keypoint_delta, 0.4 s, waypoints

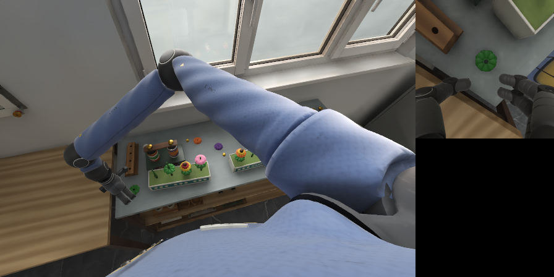R -414 859 269, 0 100 -1, 77 -1 -64, 52, tips 0 -38 162, 15 37 163, -15 37 163. Base. Head -15 55. Camera 1652, 0 82 57, 100 0 0

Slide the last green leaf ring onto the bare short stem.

R503515500501499499494501505t500500499i500500500m500500500 B500500500 E501500
